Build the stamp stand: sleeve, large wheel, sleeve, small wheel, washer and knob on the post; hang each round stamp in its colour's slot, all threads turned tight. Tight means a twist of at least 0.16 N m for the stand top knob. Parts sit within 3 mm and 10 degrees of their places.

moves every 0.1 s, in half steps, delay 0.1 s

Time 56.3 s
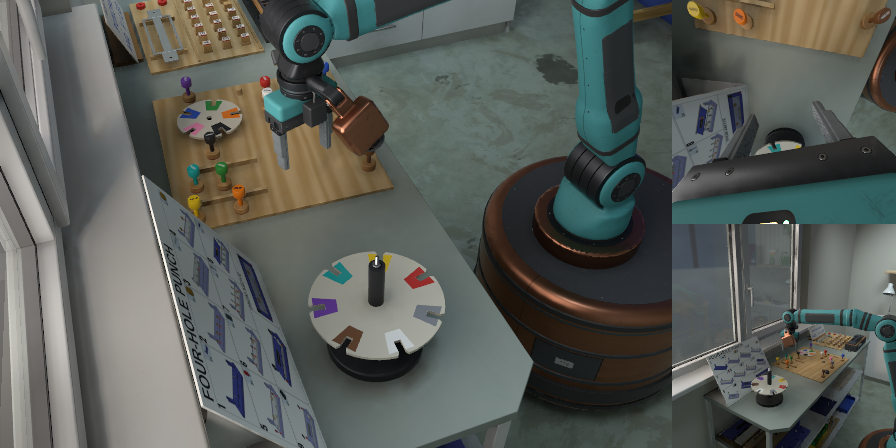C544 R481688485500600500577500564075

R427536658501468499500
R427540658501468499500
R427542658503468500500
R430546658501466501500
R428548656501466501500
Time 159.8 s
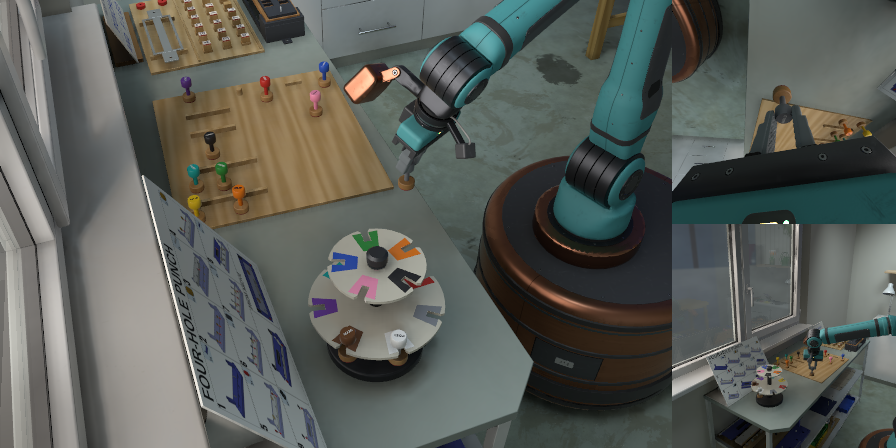C544 R528702488475594522434500425022

R551496330499468499500
R548500330499468499500
R544502328497470500500
R540508326497472500500
R534514329497474500500
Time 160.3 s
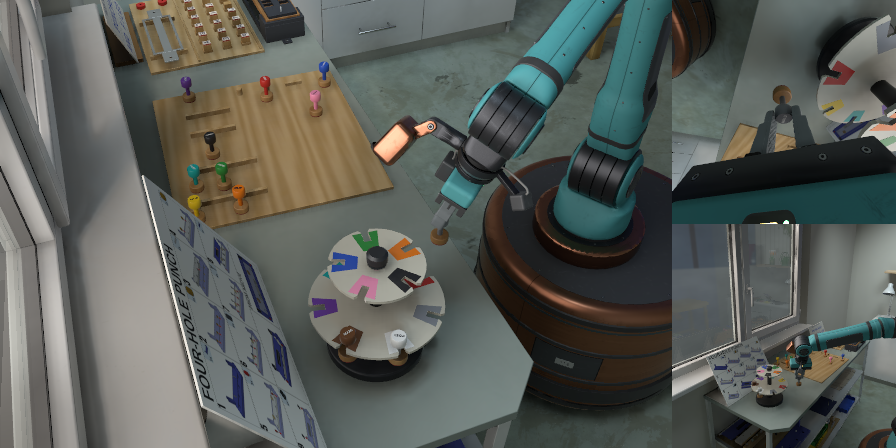C544 R539701453471594516453501412022

R521522335499478499500
R506530352499484499500
R490534385499488499500
R479534422
R479524459
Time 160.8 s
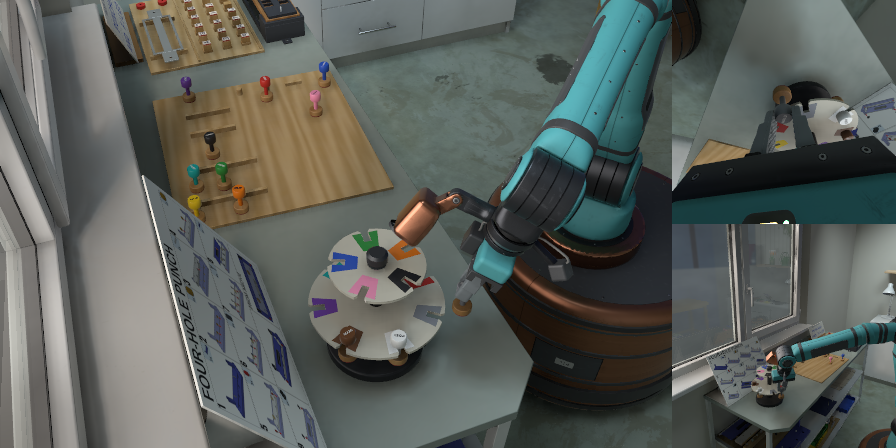C544 R543706420469594512466501406022

R485512481
hold
R499500499
hold
hold
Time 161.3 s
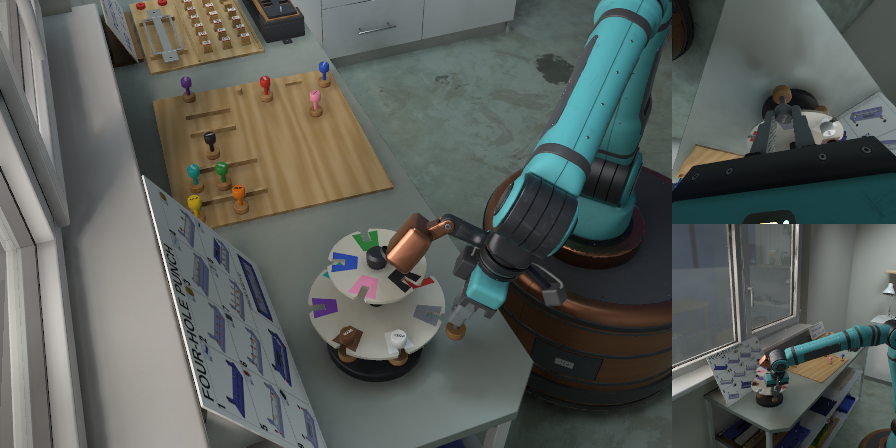C544 R540709415470595511467500406022

hold
hold
hold
R500496503
R500496506
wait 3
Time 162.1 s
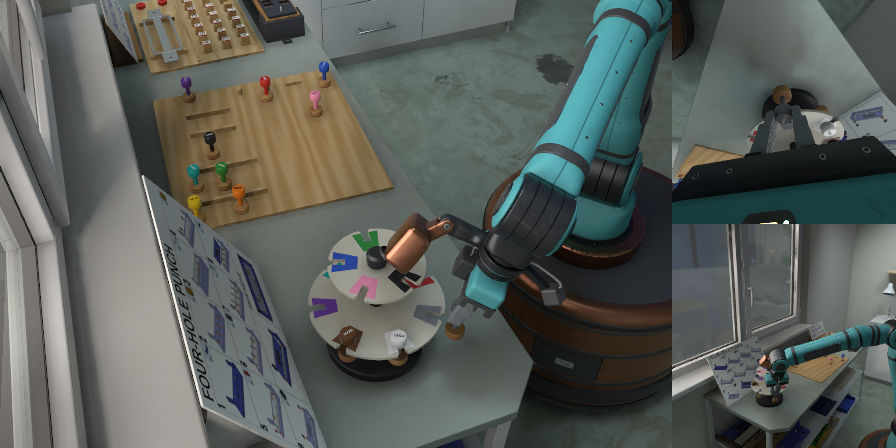C544 R539709415470595511467500406022

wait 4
R497498503
R490500507
R475502511
R461502516
R455502519
R458502519
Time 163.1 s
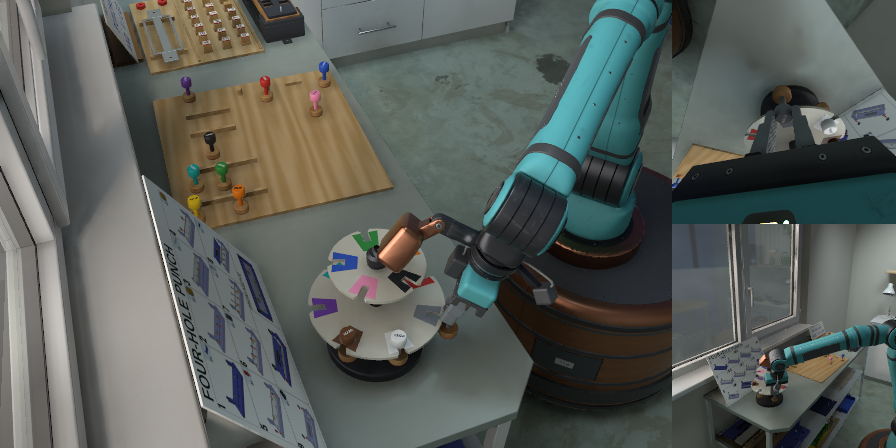C544 R536710416470595511467500405022

R472504514
R485504508
hold
hold
hold
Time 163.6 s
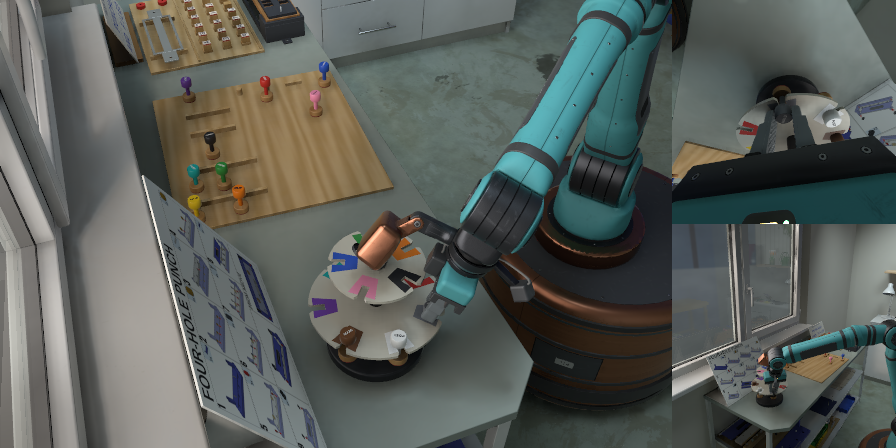C544 R530711418470595511467500406022

R501498501499500501515
hold
hold
R501496501500500500500
hold
R503490503
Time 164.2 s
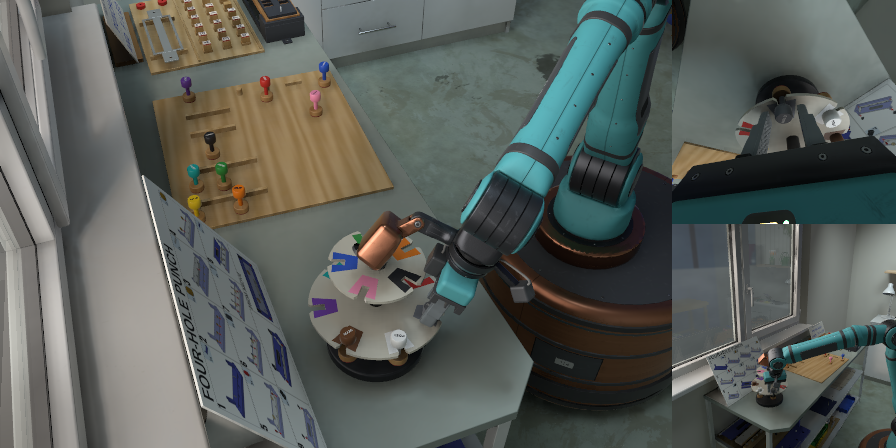C544 R530711418469595510467500406037

R507482502
R518460500
R527438500
R530414519500498500500
R526398544500496500500
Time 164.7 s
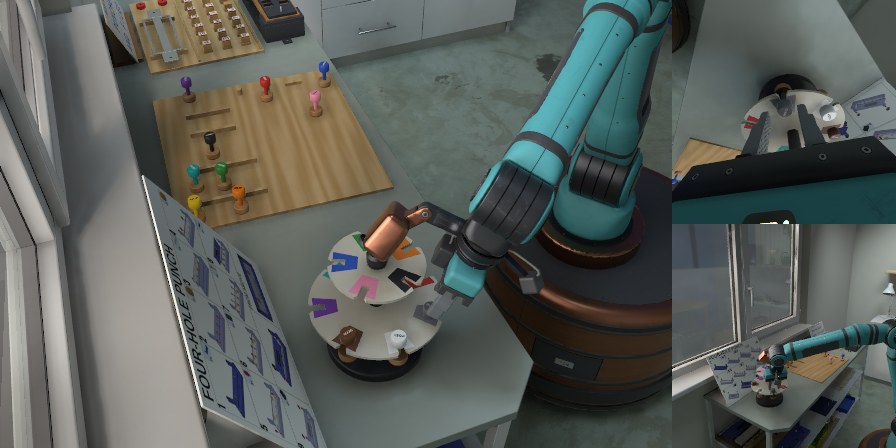C544 R533705418469595511467500405037

R508396584501492499500
R488402616500488500500
R466420641500486500500
R455434653500484500500
R445450657500480500500
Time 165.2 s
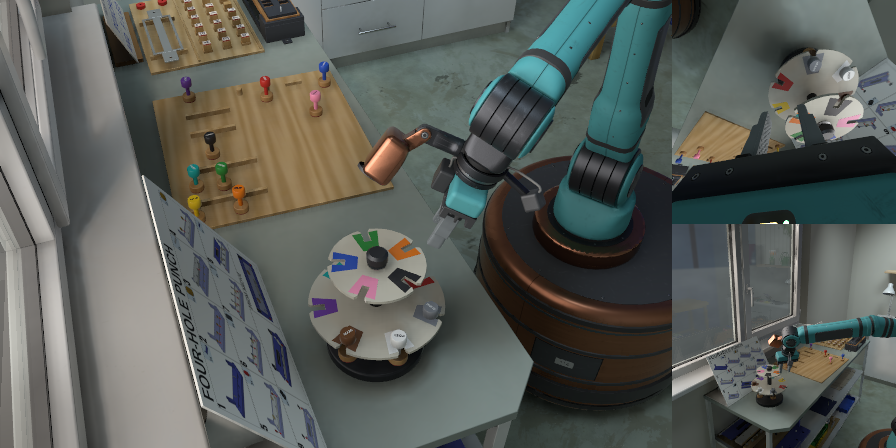C544 R531686438469595508474500403037

R439462660500476500500
R435472661500476500500
R434480662501476501500
R432488661501474501500
R432494661501474501500
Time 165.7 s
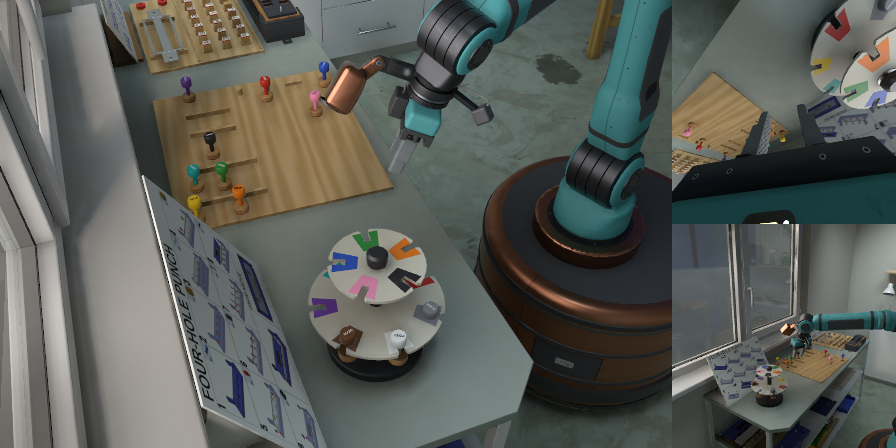C544 R518679471468595503491500400037

R429500661501474501500
R428504659501474501500
R427510658500474500500
R427512658499476501500
R427518658500476503500
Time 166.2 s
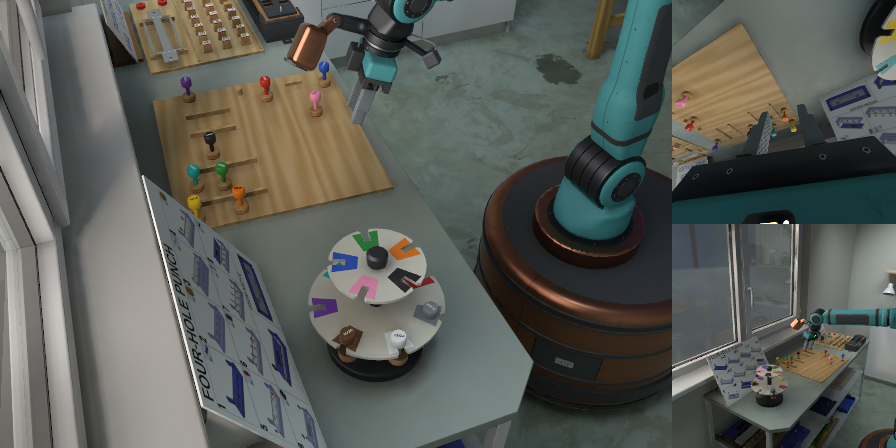C544 R502680503469595497510500401037

R428522656501476501500
R427528655501474501500
R427532655501474501500
R427536655500474500500
R428538653501474501500
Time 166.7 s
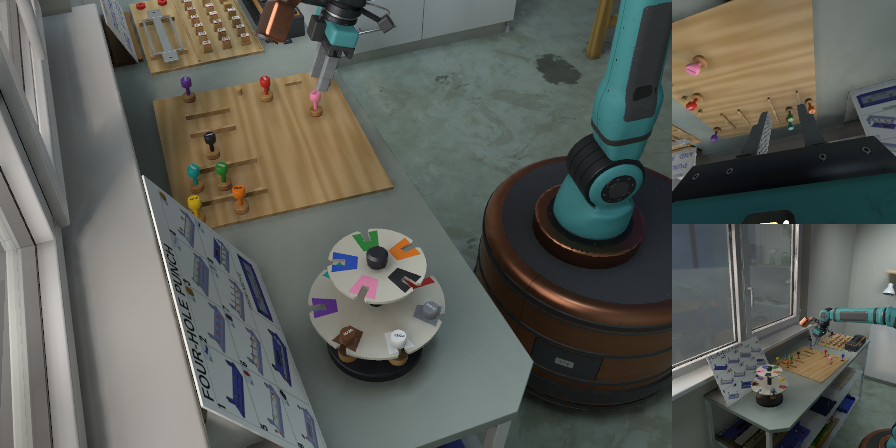C544 R486686535469595490529499404037

R428544651501476501500
R427546649501476501500
R429552648500478500500
R430556646500480500500
R432562645501482501500
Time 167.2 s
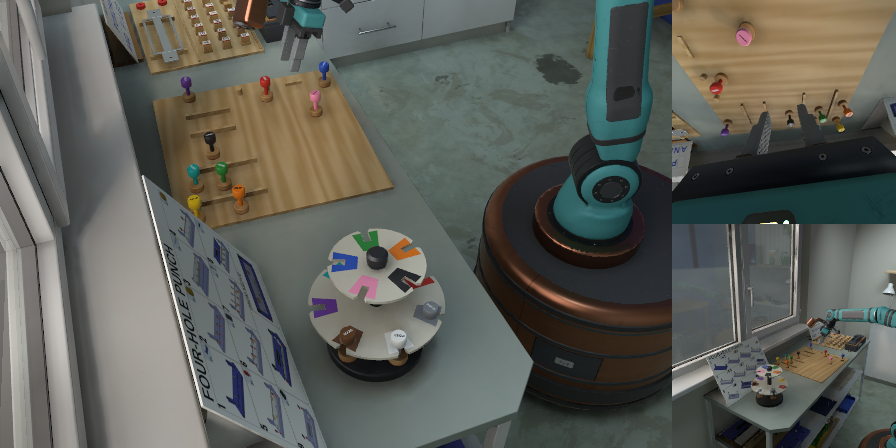C544 R470696567471595485545499411037

R433568641501486501500
R440570627501488501500
R449570608
R465562575
R481552541
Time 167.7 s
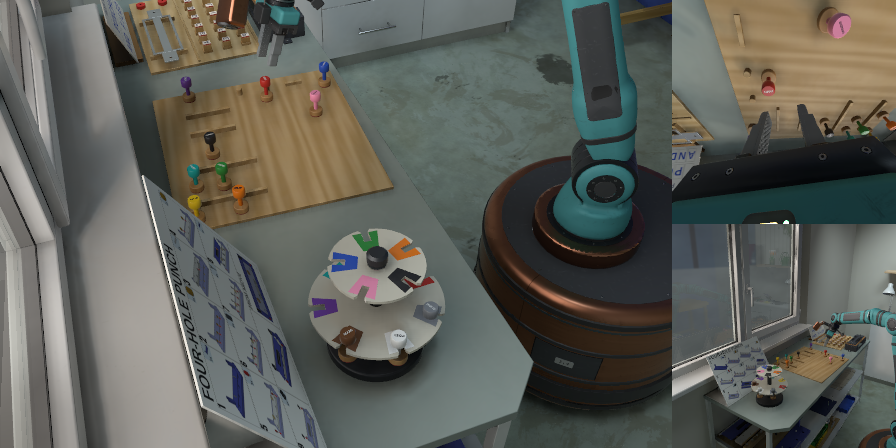C544 R457710593473594482553499415037

R492536518
R500520506
R503508500500498500500
hold
R501498499
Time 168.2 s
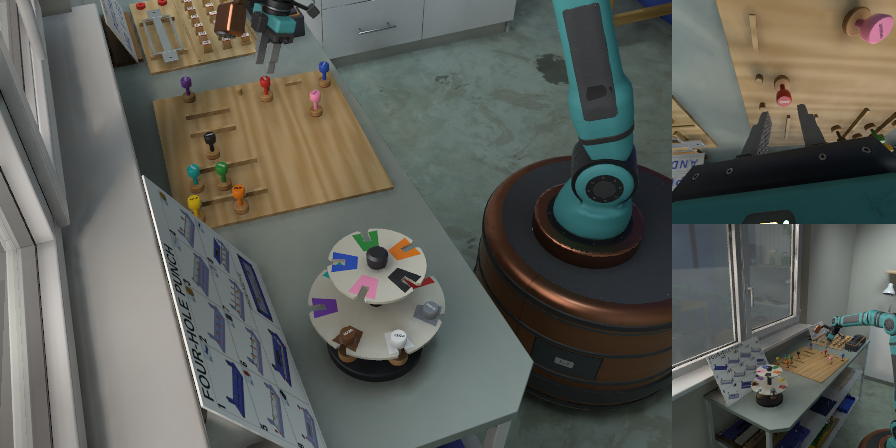C544 R455717597473594482554499416037

hold
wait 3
R503496494
hold
hold
hold
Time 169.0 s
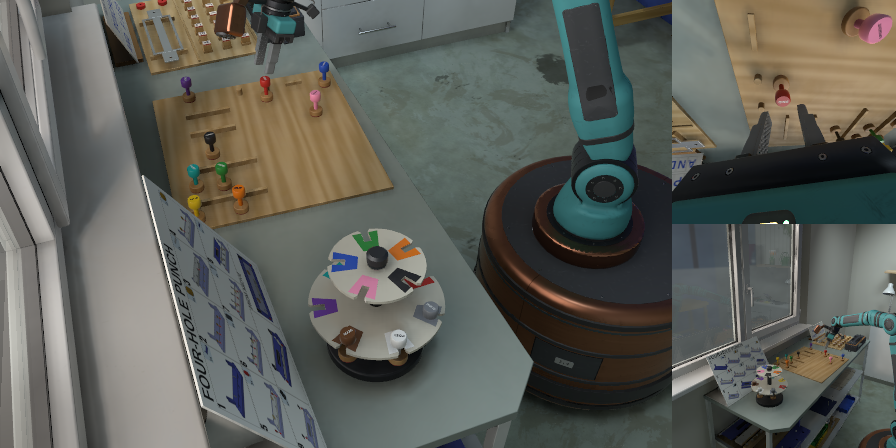C544 R455717597473594482554499416037

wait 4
R501502499
R501508499
R501522499
R500536497
R500540497
R501536499
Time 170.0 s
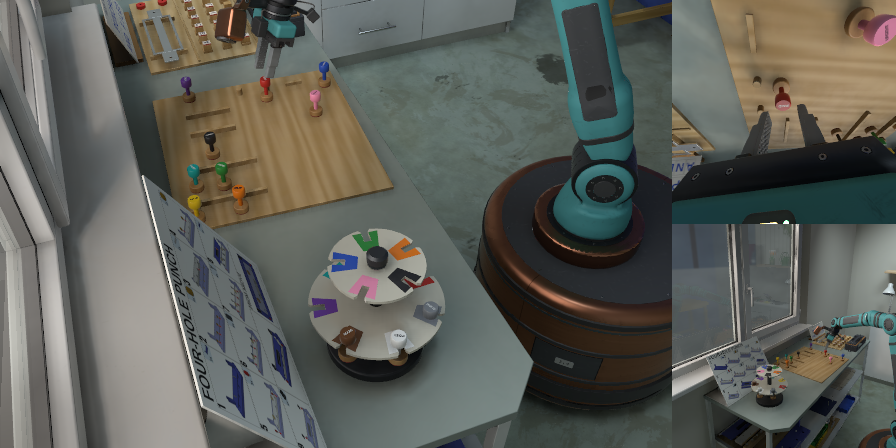C544 R455720596473594482554499416037

R503524500
R503512500501500501463
hold
hold
hold
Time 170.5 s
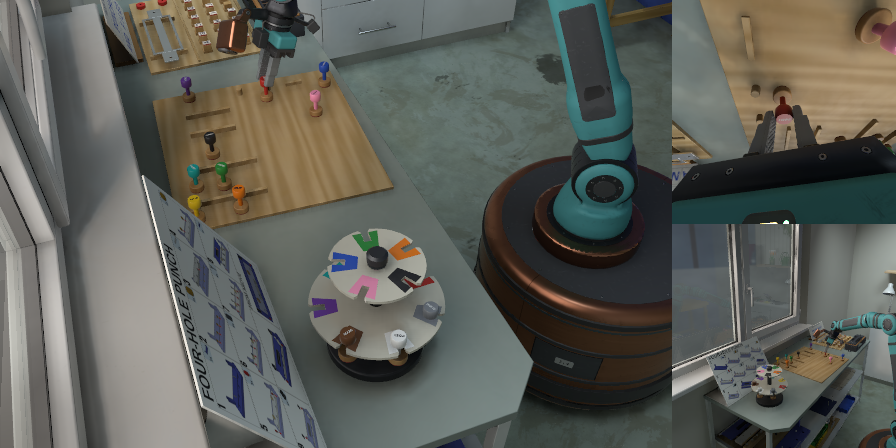C544 R455726596472594482554500416022

hold
R501492499
R504484496
R511470485
R520456466
R539446433
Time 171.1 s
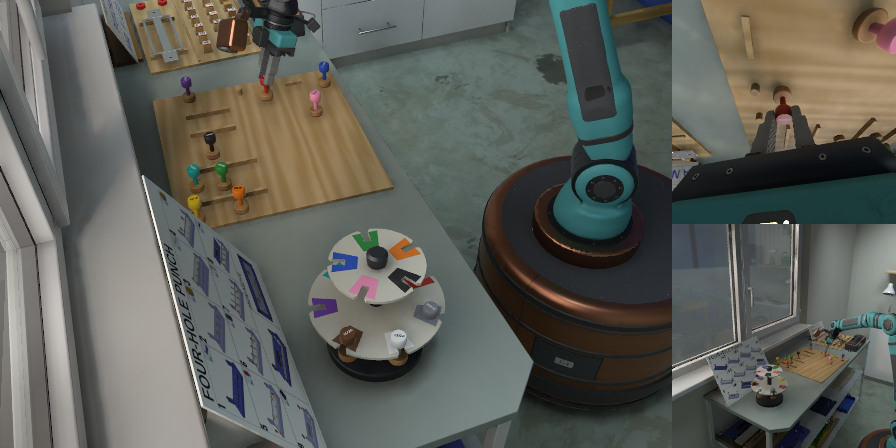C544 R455724596472594482554500416021

R556442401
R570442375
R575448362
R580454355499500499500
R580460353
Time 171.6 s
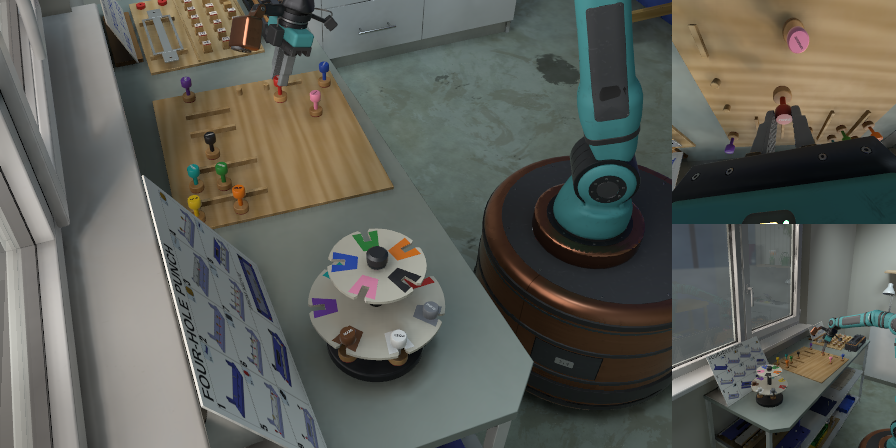C544 R466714576472594483554501416021

R581464351
R584468351
R583472350
R584474349
R584478349
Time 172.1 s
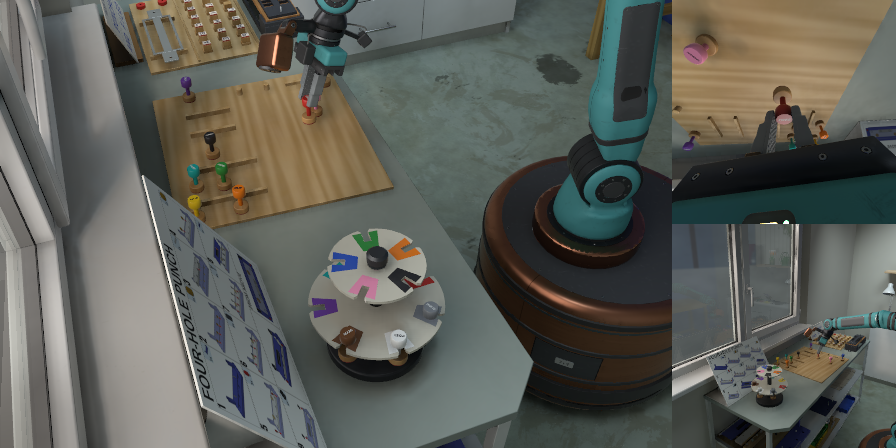C544 R483707546472595483554500416021

R584480349
R584484349
R581486348
R581490348
R581492348
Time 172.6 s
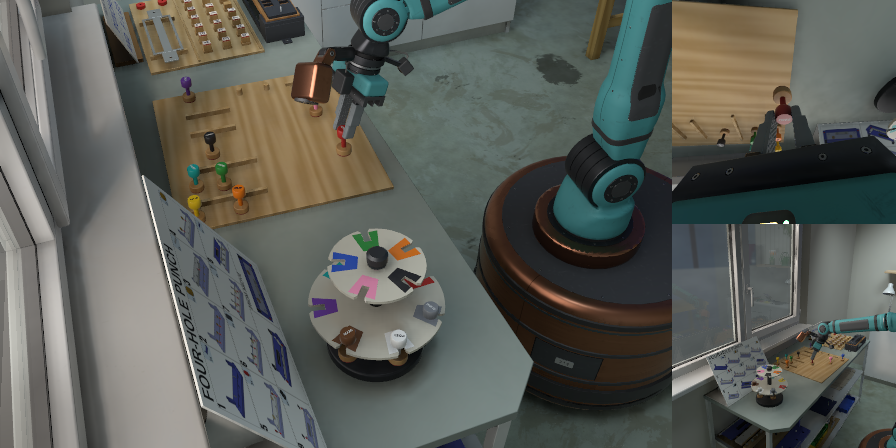C544 R501703514472595483554500416021

R582494346
R580498347
R579502345
R579504345
R579508345
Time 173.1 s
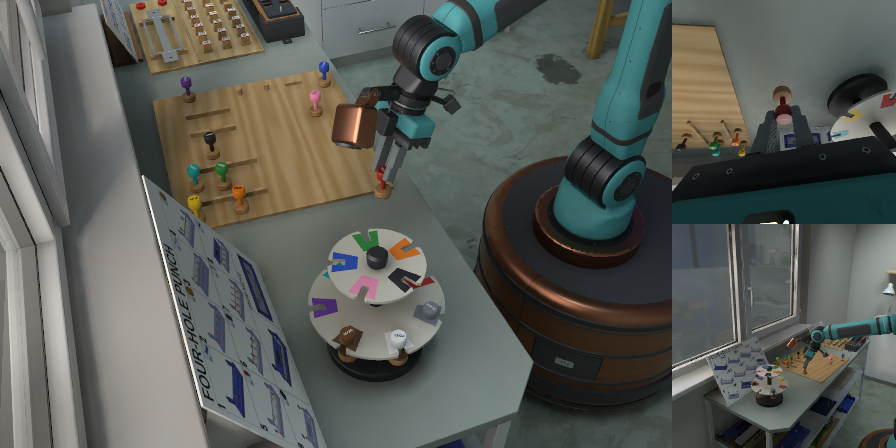C544 R517703483472595483554500416021

R577512347
R570518354
R561522364
R545524392
R530522419
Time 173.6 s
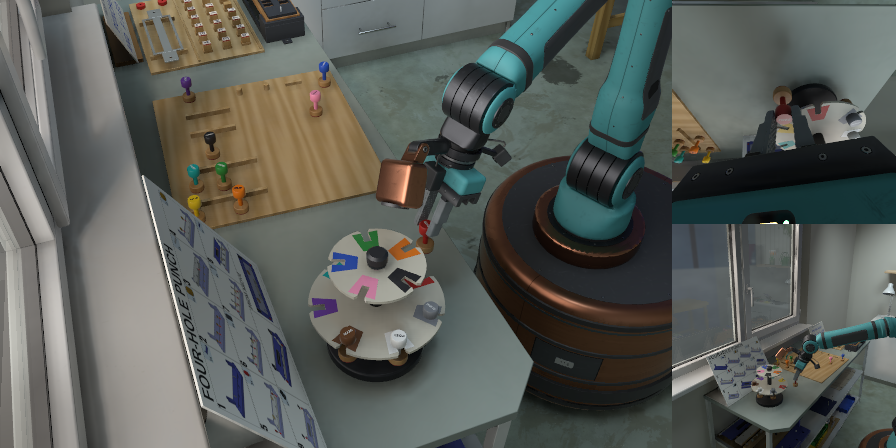C544 R533706452472594483554500416021

R514516453
R504510475
R502502490500500500500
R500500497
hold
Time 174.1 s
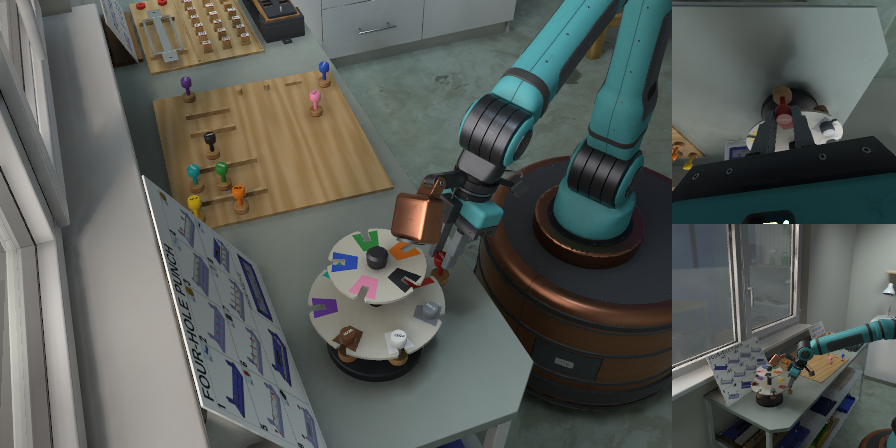C544 R537709441473595482554500416021

hold
hold
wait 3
R500498506
hold
hold
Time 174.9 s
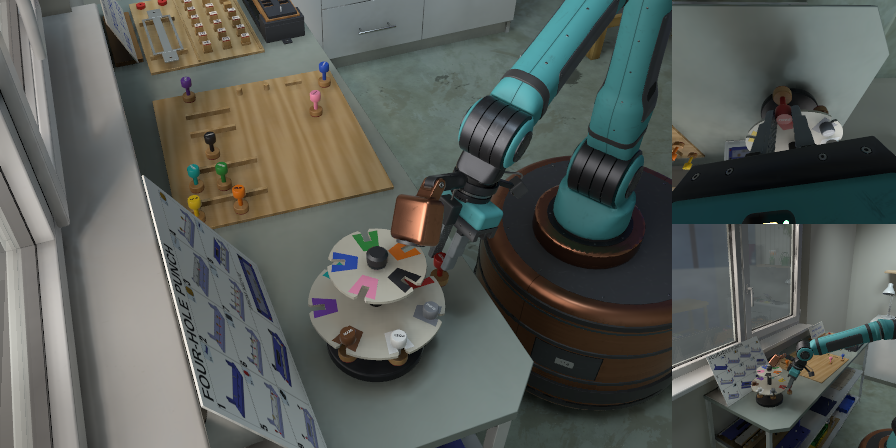C544 R536710441473595483554500416021

R501496504
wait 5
R497498500
R492500497
R478504488
R466506480
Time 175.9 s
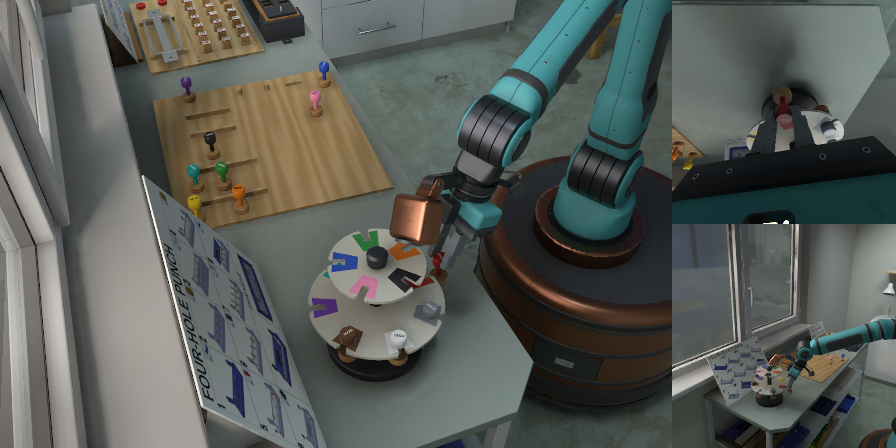C544 R536710441473595483554500416021

R460506477
R461504478
R475504487
R488502495
R497500500
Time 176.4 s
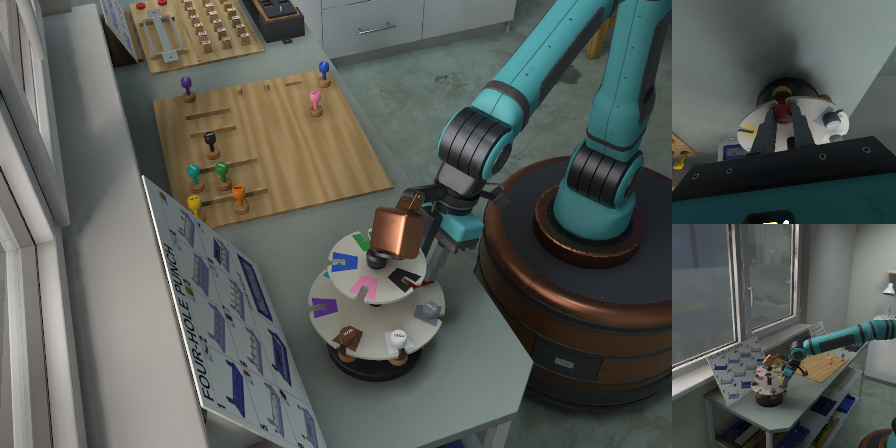C544 R529711436473595483554500416021

hold
hold
R501498501500500500515
hold
hold
